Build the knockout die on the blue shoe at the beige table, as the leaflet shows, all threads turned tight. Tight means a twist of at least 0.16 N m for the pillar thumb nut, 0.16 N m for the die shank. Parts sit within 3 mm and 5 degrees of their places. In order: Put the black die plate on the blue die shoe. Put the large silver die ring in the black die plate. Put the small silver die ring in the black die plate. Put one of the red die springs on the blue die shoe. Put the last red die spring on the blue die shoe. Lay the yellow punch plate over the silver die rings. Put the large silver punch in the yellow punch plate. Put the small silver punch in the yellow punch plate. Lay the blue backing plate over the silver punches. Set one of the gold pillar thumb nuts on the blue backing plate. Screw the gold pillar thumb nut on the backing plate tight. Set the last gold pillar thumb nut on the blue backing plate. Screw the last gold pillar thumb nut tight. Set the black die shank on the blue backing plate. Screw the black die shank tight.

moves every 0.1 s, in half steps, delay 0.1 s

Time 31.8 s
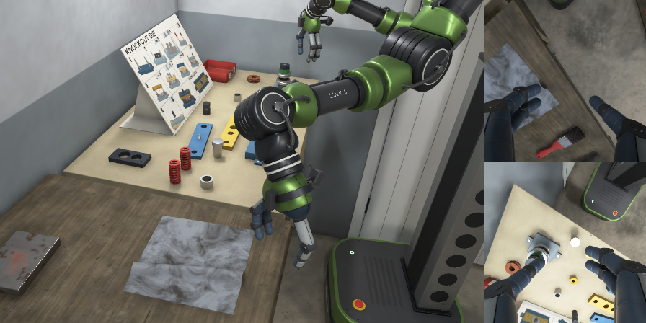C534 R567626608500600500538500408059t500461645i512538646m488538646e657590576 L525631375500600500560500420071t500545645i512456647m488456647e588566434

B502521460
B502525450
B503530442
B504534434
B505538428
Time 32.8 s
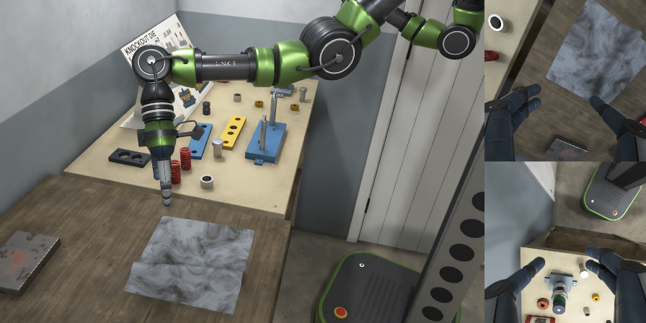C534 R600626613500600500496500400059t500461645i512538646m488538646e669590547 L465631418500600500522500402071t500545645i512456647m488456647e547566446

B506542418
B506540421
B505538426
B504535432
B503531440
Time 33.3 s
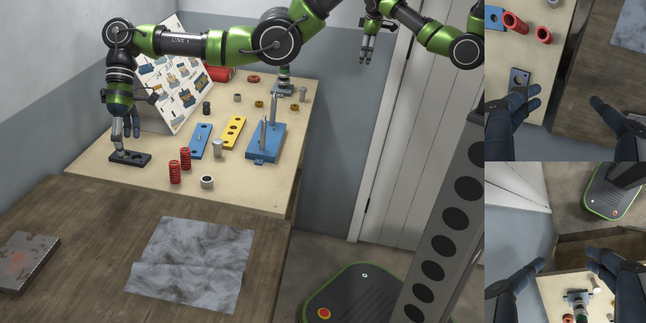C534 R622626608500600500468500405059t500461645i512538646m488538646e669590525 L438631460500600500493500400071t500545645i512456647m488456647e524566463

B503527448
L504496499 B503522457
B502517467
B501511478
B500506489
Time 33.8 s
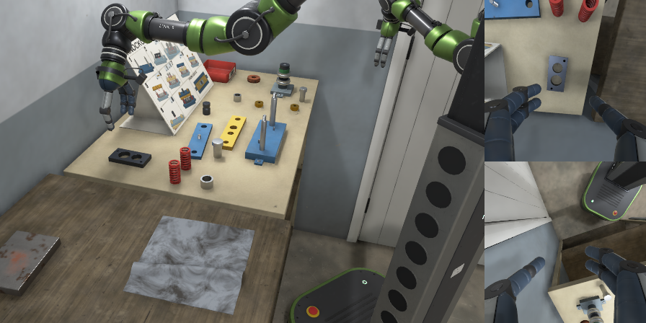C534 R635626602500600500452500412059t500461645i512538646m488538646e667590512 L427631489500600500476500403071t500545645i512456647m488456647e513566477

hold
hold
hold
hold
hold
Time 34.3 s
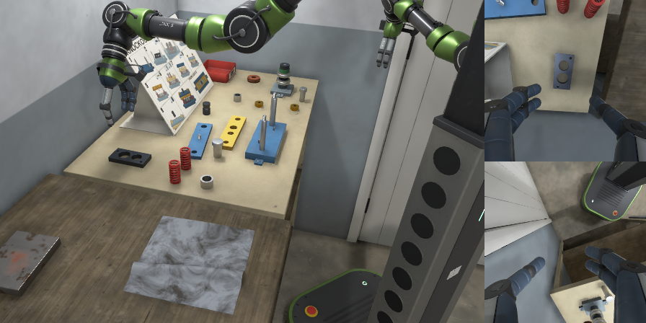C534 R637626601500600500450500413059t500461645i512538646m488538646e666590510 L427631492500600500474500404071t500545645i512456647m488456647e512566478

L503514505
L504530507500502500500
L505554510
L506566508
hold
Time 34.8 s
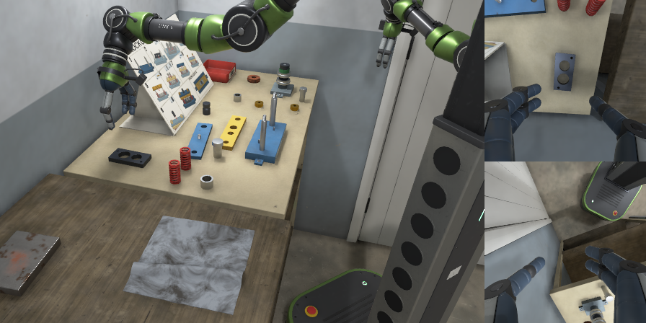C534 R636626601500600500450500413059t500461645i512538646m488538646e666590511 L427635493500600500473500404071t500545645i512456647m488456647e511565479

L503522503
hold
L504496499
hold
hold
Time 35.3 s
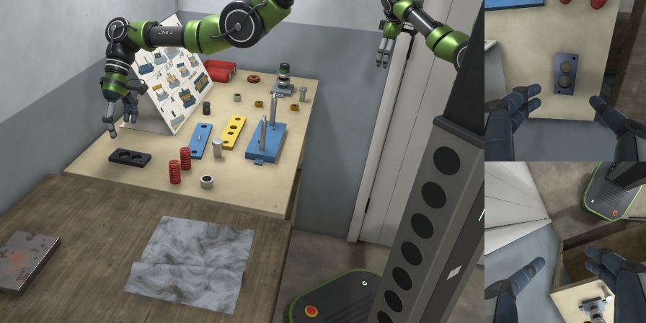C534 R636626601500600500450500413059t500461645i512538646m488538646e666590511 L427641494500600500473500404071t500545645i512456647m488456647e510564480

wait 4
L502496501
hold
hold
hold
L502498499
R502510499e499510502 L502508499e498508501
R502526499e499526502 L502524499e498524501
R502546499e499544502 L502544499e498540501
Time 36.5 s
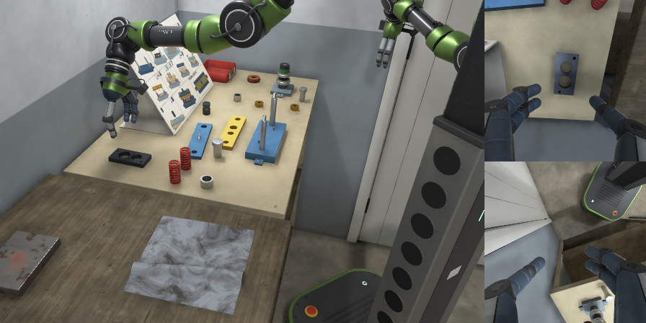C534 R636626601500600500450500413059t500461645i512538646m488538646e666590511 L427641494500600500473500404071t500545645i512456647m488456647e510564480

R502560499e500554500 L502558499e496550501
R504568499e500558500 L502566501e495552503
R504566499e500560500 L502564501e498556501
R504556499e499560502 L502554499e500560500
R502540499e498552506 L504538499e502556499
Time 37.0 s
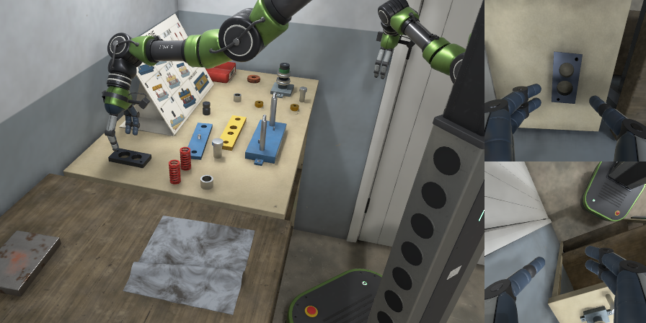C534 R636637601500600500450500413059t500461645i512538646m488538646e666600510 L427652494500600500473500404071t500545645i512456647m488456647e509573480

hold
hold
hold
hold
L502506499t500497500i500503500m500503500
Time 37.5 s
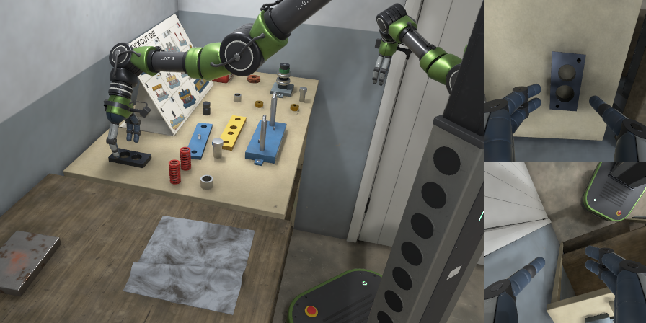C534 R636642601500600500450500413059t500461645i512538646m488538646e666606510 L427657494500600500473500404071t500545645i512456647m488456647e510580480

L504516499502500501500t500495500i500504500m500504500
L504528499t500497500i500502500m500502500
L506538500t500493500i500505500m500505500
L504538499t500501500i500500501m500500501
L504532499i500499500m500499500
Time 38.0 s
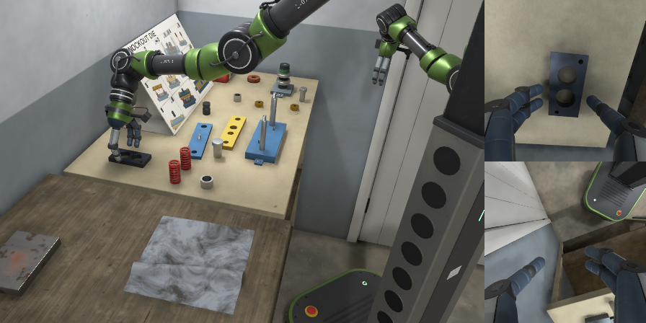C534 R636642601500600500450500413059t500461645i512538646m488538646e666606510 L427662494500600500473500404062t500539645i512460647m488460647e509579480

Lt500503500i500498500m500498500
hold
hold
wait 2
R502500501 L502500499t500491500i500508500m500508500
Lt500488500i500512500m500512500
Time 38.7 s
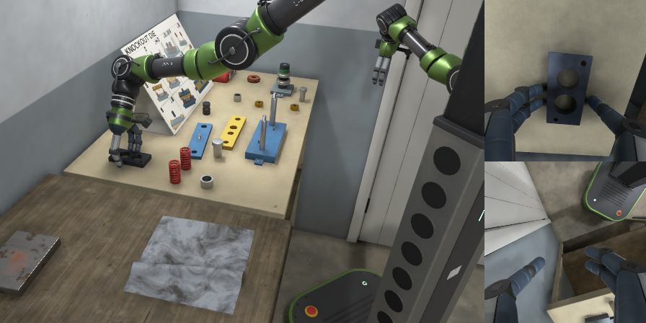C534 R637642601500600500450500413059t500461645i512538646m488538646e666606510 L427665494500600501473501404066t500542645i512459647m488459647e507577481

Li500512500m500512500
Lt500492499i500506499m500506499
L504500499t500484495i500510497m500511497
Lt500476492i500516495m500517495
Li500516496
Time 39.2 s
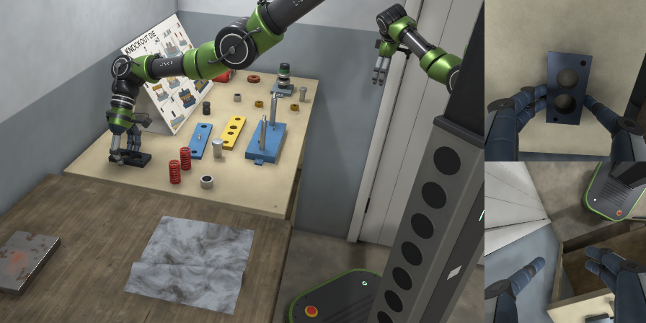C534 R637642601500600500450500413059t500461645i512538646m488538646e666606511 L427665494500600501473500404049t500534645i512467646m488467647e507577481

Lt500475493i500520496m500520496
Lt500476493
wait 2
L504482499
L506464500
L514430508499506502500
L531404522499516502500
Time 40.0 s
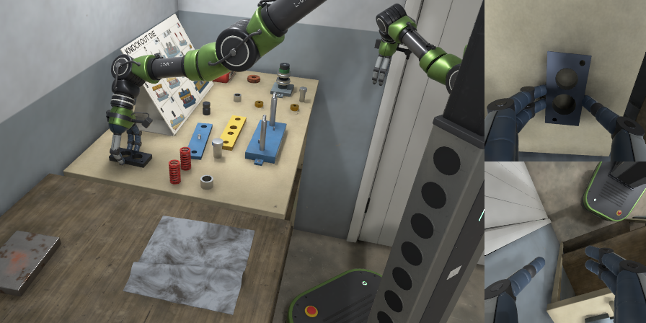C534 R636642601500600500450500413059t500461645i512538646m488538646e666606511 L427664494500600501473501404048t500532644i512467646m488467646e508578480

L562400543500530500500
L594410563498542499500
L619436579498554499500
L631460586498560499500
L639480589500564500500
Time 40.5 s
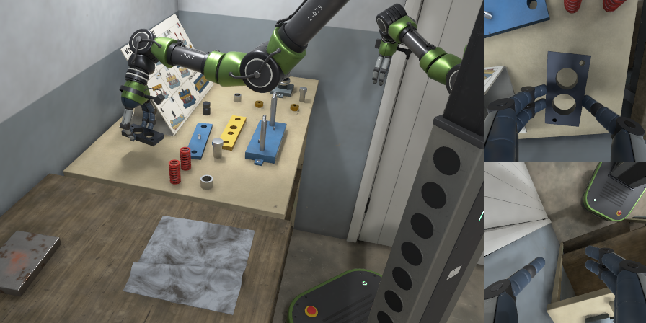C534 R637642601500600500450500413059t500461645i512538646m488538646e666606510 L439648502500600500455500411048t500532644i512467647m488467646e525591479

L642492585500566500500
L646496576501566498500
L651496567501566498500
L656496556499566498500
L659496547501568498500
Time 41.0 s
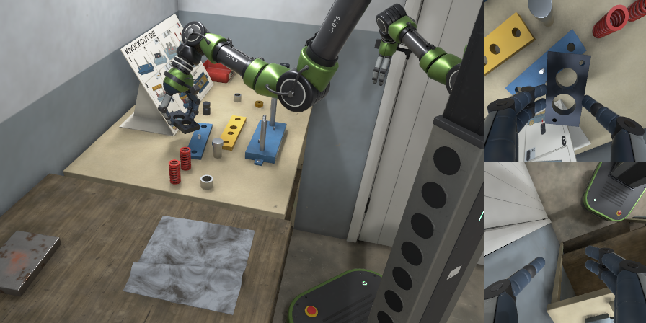C534 R636642601500600500450500413059t500461645i512538646m488538646e666606511 L466646518500600500421499439048t500532644i512467647m488467646e547601475

L663498535501568498500
L664498523501568498500
L665498513501566498500
L665498505501564498500
L665502500501564498500
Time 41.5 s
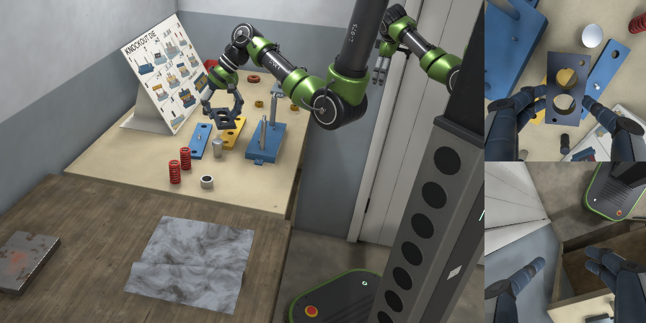C534 R637642601500600500450500413059t500461645i512538646m488538646e666606511 L497646526500600499402500480048t500532644i512467647m488467646e566606462

L659508497499562498500
L635522496499552498500
L604534495501540498500
L563538498501524496500
L532536499
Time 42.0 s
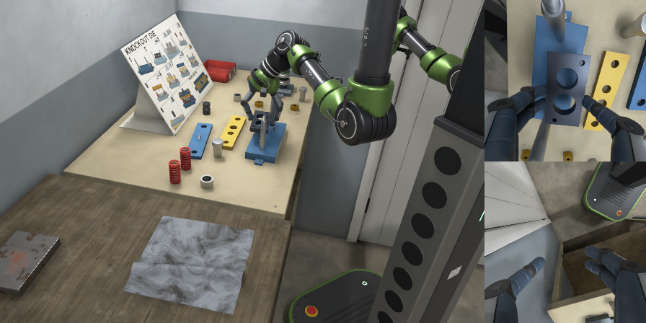C534 R637642601500600500450500413059t500461645i512538646m488538646e666606511 L526649525499600498402500518048t500532644i512467647m488467646e575605444

L513524500
L504512499500502500500
hold
hold
L501496496500500500500
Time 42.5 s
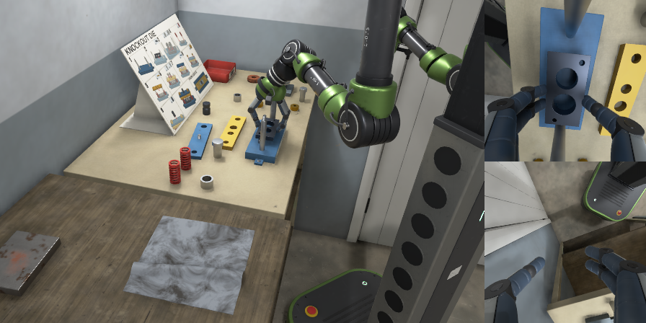C534 R637642601500600500450500413059t500461645i512538646m488538646e666606511 L530654526501600499403501524048t500532644i512467647m488467646e576605441

hold
hold
L502500494496500501500
L500502492494502500500
L501504490491502502500
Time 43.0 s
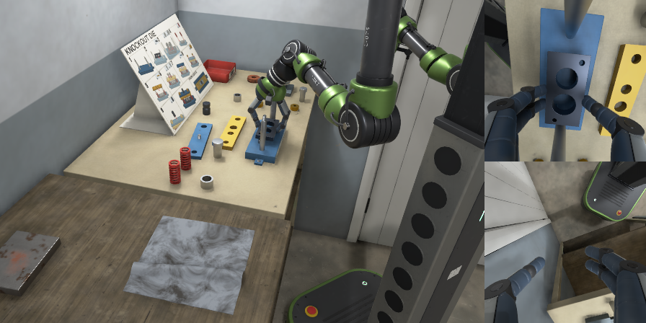C534 R637642601500600500450500413059t500461645i512538646m488538646e666606511 L530654525501600499403501524048t500532644i512467647m488467646e576605441

L500504492i500521495m500521495
L502506494
L503508497
L502508499
L501510498
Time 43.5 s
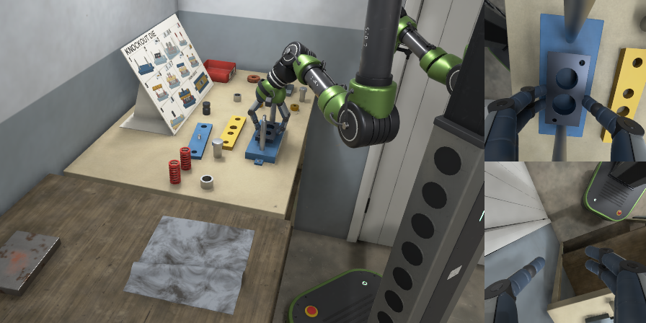C534 R637642601500600500450500413059t500461645i512538646m488538646e666606511 L530656524500600495403501524048t500532644i512467647m488467646e575605441

L501510498
L501510498
L501506498
hold
hold
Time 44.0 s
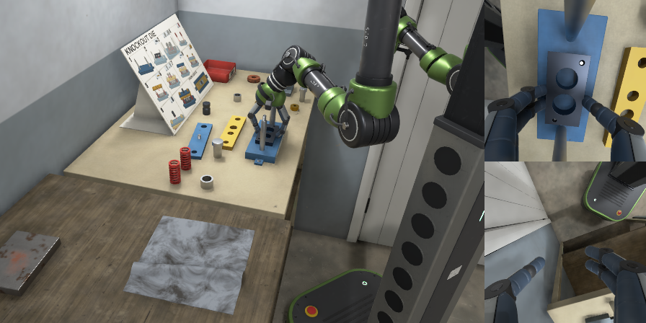C534 R637642601500600500450500413059t500461645i512538646m488538646e666606511 L530659524500600495403501525048t500532644i512467647m488467646e576605441

hold
L501502498t500487498i500512498m500512498
Lt500499500i500501500m500501500
Lt500501500i500499500m500499500
Lt500502500i500497500m500497500
Lt500503500i500496500m500496500
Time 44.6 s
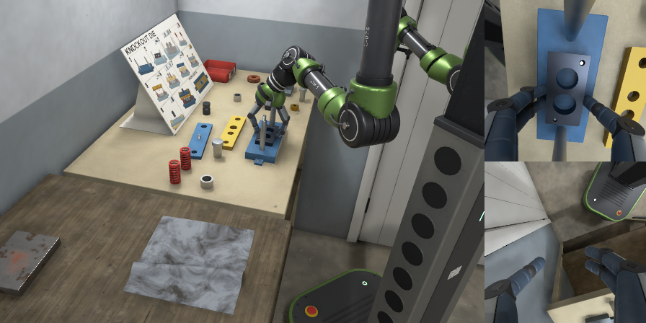C534 R637642601500600500450500413059t500461645i512538646m488538646e666606511 L530659524500600495403501524052t500534645i512465647m488465646e576605441

Lt500507500i500493500m500492500
Lt500510500m500491500
Lt500510500m500490500
Lt500508501
Lt500502501m500494501
L502492499t500498501
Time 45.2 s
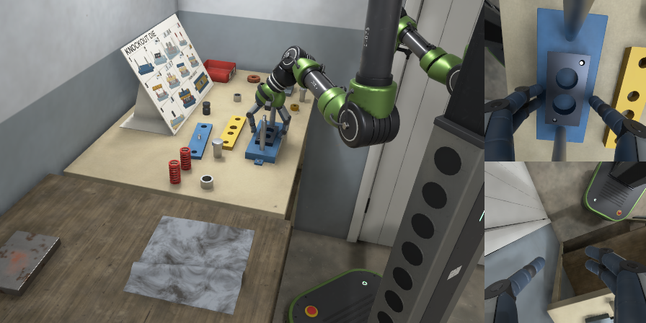C534 R637642601500600500450500413059t500461645i512538646m488538646e666606511 L530659524500600495403501524070t500545645i512459647m488457646e575605441

L502476499t500497500
L488454497502498501500m500502500
L463432491504492501500m500504500
L429428479506484502500m500505500
L394446465506474502500
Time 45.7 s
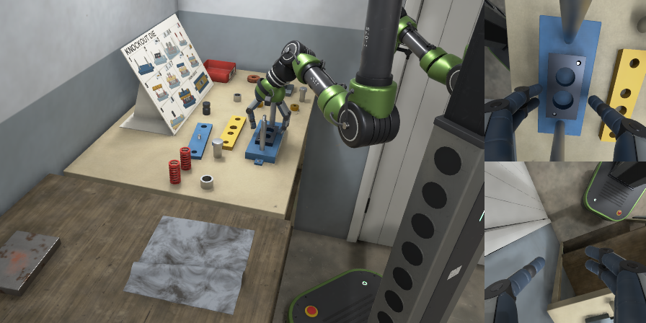C534 R637642601500600500450500413059t500461645i512538646m488538646e666606511 L528654524500600495403501523069t500543646i512458647m488455647e576605442

L374468440506466502500
L372488410506458502500
L385496381504454501500
L404498359504452501500
L422498346501452502500
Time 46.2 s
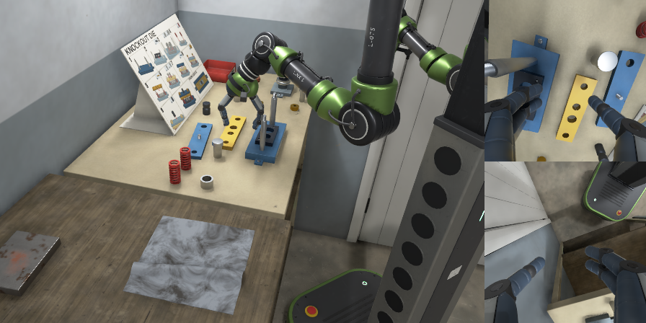C534 R637643601500600500450500413059t500461645i512538646m488538646e666606511 L506647512501600500400501501068t500543646i512458647m488458647e578605447

L435500339499452502500
L444502337498452501500
L446506336498452501500
L453514347498456501500
L461528370498462501500
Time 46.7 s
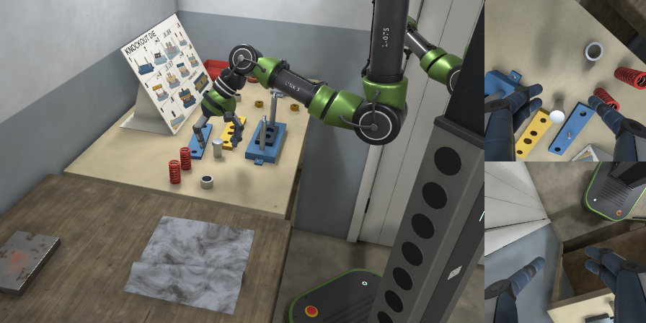C534 R637642601499600500450500413059t500461645i512538646m488538646e666606511 L492647482501600501405501470068t500543646i512458647m488458647e585605449

L472538404498472501500
L486540442
L494534471
L501522490
hold
